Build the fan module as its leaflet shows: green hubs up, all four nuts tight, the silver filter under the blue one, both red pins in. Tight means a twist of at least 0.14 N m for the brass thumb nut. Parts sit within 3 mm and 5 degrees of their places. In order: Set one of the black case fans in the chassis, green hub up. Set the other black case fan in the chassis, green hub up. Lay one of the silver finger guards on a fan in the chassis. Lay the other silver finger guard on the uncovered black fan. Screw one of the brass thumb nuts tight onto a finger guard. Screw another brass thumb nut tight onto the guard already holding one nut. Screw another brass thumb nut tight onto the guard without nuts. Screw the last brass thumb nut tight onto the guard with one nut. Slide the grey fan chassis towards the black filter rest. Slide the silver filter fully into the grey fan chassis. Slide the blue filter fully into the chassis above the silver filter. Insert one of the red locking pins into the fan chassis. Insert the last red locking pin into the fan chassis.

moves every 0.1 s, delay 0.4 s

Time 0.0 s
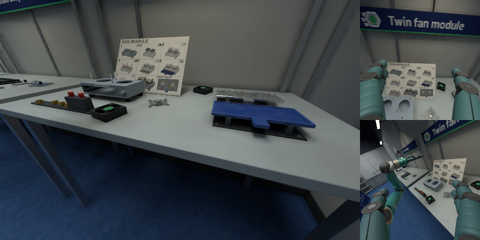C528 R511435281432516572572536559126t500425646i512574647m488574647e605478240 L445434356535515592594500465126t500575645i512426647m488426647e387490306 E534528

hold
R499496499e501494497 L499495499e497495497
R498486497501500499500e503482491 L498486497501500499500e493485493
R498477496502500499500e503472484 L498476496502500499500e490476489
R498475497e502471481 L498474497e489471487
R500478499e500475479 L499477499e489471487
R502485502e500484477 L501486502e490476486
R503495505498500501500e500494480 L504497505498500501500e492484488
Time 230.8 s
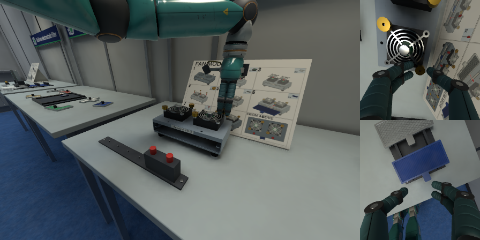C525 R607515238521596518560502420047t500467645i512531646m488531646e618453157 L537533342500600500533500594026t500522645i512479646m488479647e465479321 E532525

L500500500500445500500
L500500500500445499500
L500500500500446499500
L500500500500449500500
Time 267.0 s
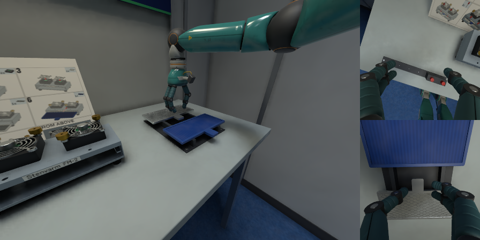C525 R498541372500600500424500435048t500467645i512531646m488531646e562482333 L395514230478596516555498584098t500558646i512443647m488443646e388458151 E460525

hold
hold
hold
R502511503
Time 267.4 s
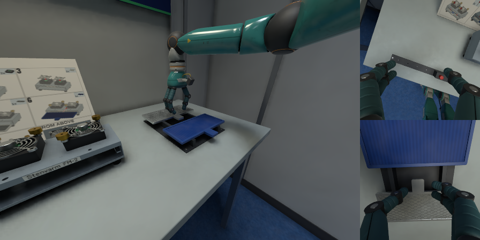C525 R498542372500600500424500435048t500467645i512531646m488531646e561483333 L393513224477596516554499584098t500558646i512443647m488443646e394451141 E460525

R504521505500501500500
R503522503
R501515501
R500508500
hold
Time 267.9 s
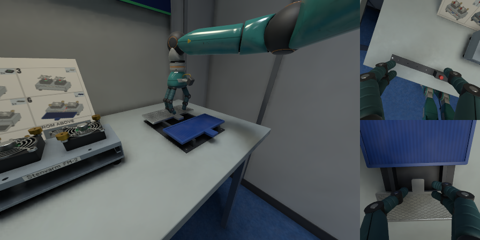C525 R498543373500600500424500435048t500467645i512531646m488531646e561483332 L393513224477596516554499584098t500558646i512443647m488443646e394451141 E460525

hold
hold
Rt500504500i500495500m500495500
hold
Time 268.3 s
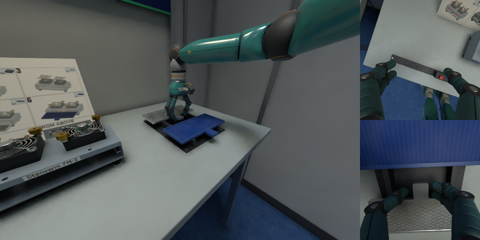C525 R499550374500600500424500436048t500467645i512531646m488531646e560486332 L393513224477596516554499584098t500558646i512443647m488443646e393451141 E460525

Rt500504500
Rt500504500i500495500m500495500
Rt500504500i500496500m500496500
Rt500504500i500496500m500496500
Rt500504500i500495500m500496500
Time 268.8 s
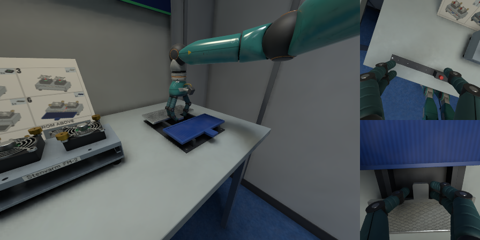C525 R499550374500600500424500436041t500470645i512528646m488528646e560486332 L393513224477596516554499584098t500558646i512443647m488443646e393451141 E460525

Rt500504500m500496500
Rt500499500i500495500m500495500
Rt500505499i500497499m500497499
Rt500515495i500490497m500490497
